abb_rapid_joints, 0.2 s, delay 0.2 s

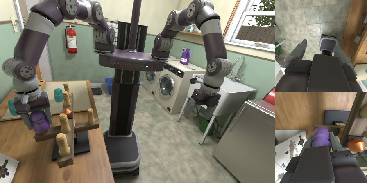R joints 29 53 25 68 5 38 119, 473 -401 953, -1 7 -100, -47 88 7, 56. L joints 8 37 28 74 0 41 -8, 515 251 1039, 0 0 -100, 0 -100 0, 94. Torso joints 859. Base. Camera 915 -133 1351, -87 21 -45, 16 98 15
T_ROB_R: MoveAbsJ [28.8,52.6,24.7,67.8,5.5,37.6,118.9], vmax, fine, tool0;
T_ROB_R: g_MoveTo 55.8;
T_ROB_L: MoveAbsJ [7.9,36.9,27.9,74.4,0.0,40.8,-7.9], vmax, fine, tool0;
T_ROB_L: g_MoveTo 94.0;
Set_torso [859.0];
Set_base [0.0,0.0,0.0];

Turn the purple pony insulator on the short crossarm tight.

T_ROB_R: MoveAbsJ [28.7,52.7,24.6,67.9,5.5,37.4,129.7], vmax, fine, tool0;
T_ROB_R: g_MoveTo 45.7;
